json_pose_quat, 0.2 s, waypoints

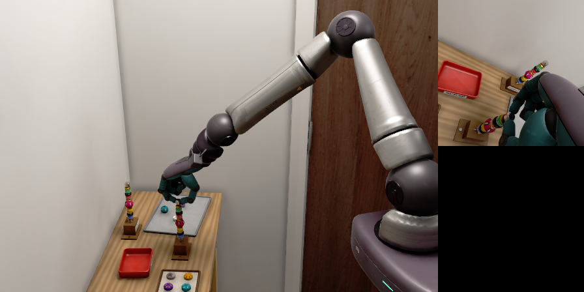R 460 -377 144, 0 0 -100, 83 -56 0, 3, tips 18 34 107, 18 58 108, 6 44 76, -10 41 68, -21 40 61. Base. Camera 654 788 829, -23 -88 -41, -97 26 -2
{"arm": {"position": [0.460, -0.377, 0.144], "rotation": [0.002, -0.883, -0.470, -0.002], "gripper": 0.003, "thumb": [0.018, 0.034, 0.107], "index": [0.018, 0.058, 0.108], "middle": [0.006, 0.044, 0.076], "ring": [-0.010, 0.041, 0.068], "little": [-0.021, 0.040, 0.061]}, "base": [0.000, 0.000, 0.000]}

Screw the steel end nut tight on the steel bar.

{"arm": {"position": [0.460, -0.377, 0.143], "rotation": [-0.001, -0.883, -0.469, 0.002], "gripper": 0.007, "thumb": [0.016, 0.031, 0.107], "index": [0.020, 0.062, 0.108], "ring": [-0.010, 0.041, 0.066]}}
